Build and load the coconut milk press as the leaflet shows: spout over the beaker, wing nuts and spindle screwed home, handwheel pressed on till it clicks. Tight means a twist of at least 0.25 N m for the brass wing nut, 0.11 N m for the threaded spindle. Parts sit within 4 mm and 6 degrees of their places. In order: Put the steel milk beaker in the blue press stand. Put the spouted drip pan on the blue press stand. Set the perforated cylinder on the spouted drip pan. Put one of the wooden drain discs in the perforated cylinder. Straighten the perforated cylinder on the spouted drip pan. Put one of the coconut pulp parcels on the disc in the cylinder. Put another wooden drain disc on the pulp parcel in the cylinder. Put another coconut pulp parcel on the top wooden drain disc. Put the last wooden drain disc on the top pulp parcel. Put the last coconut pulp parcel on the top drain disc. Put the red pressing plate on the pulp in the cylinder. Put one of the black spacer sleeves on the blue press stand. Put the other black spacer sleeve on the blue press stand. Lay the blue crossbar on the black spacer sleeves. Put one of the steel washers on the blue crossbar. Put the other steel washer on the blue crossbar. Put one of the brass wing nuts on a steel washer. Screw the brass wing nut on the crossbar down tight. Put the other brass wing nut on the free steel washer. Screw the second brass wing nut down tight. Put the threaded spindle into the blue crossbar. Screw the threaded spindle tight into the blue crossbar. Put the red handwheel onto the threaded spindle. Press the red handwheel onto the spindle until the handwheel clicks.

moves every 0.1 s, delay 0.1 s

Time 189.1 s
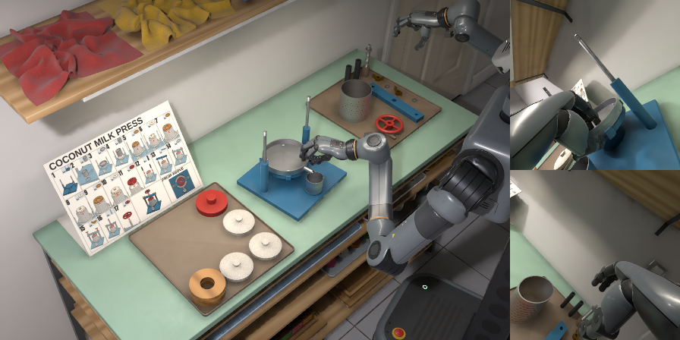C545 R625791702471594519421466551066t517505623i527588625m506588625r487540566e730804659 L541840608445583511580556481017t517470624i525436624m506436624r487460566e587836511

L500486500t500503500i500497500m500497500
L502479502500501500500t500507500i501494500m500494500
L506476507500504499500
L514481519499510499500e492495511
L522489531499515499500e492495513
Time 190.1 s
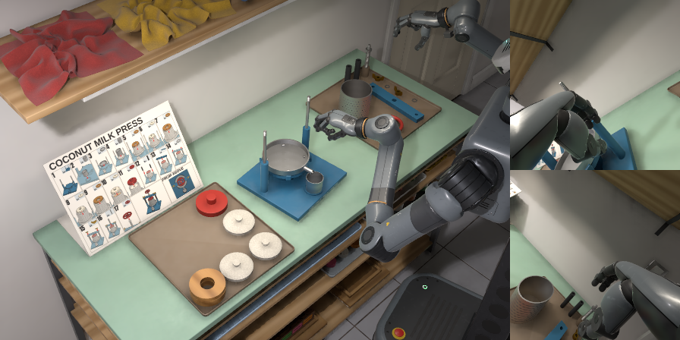C545 R625791702471594519421466551066t517505623i527588625m506588625r487540566e730804659 L555828629454585528571553454030t517477624i526430624m506430624r487460566e582833522

L527495538500519498500e494493519
L526495538499519498500
L526494539499519498500
L526494538499519499500
L527494539499520499500e493486522
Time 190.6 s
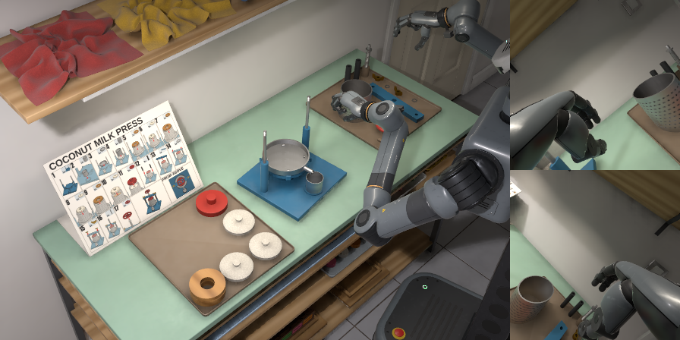C545 R625791702471594519421466551066t517505623i527588625m506588625r487540566e730804659 L570825650469587539553550432030t517477624i526430624m506430624r487460566e579829533

L526495539499519498500e493484524
L525495538499519498500e494483525
L525497537500518499500e492480524
L522500534500516499500e488474521
L514508522500511499500e492483513
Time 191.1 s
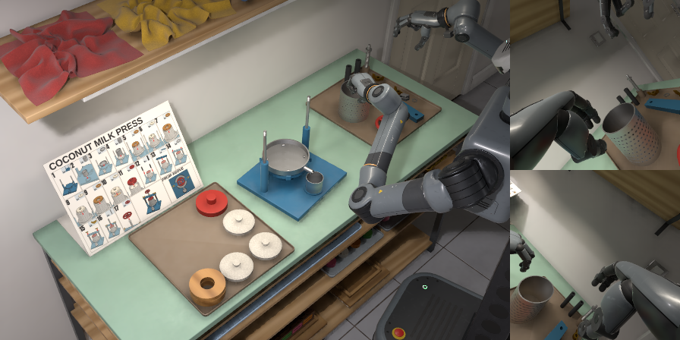C545 R625791702471594519421466551066t517505623i527588625m506588625r487540566e730804659 L586823673487588546525548416030t517477624i526430624m506430624r487460566e575817548

L506514510500506499500
L502512503
hold
hold
hold
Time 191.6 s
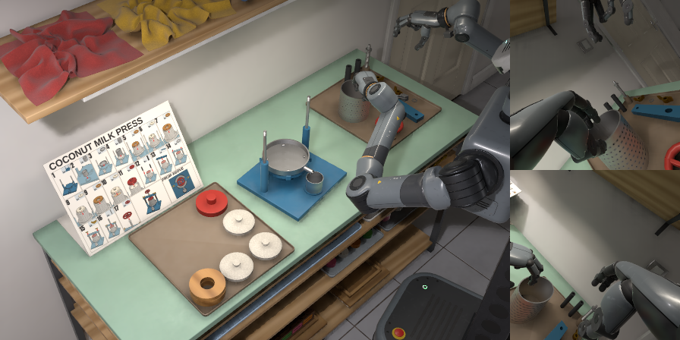C545 R625791702471594519421466551066t517505623i527588625m506588625r487540566e730804659 L589827677491588546519547414030t517477624i526430624m506430624r487460566e575816549

hold
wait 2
L499509501
L498518502499500500500
L498520501
L499517500
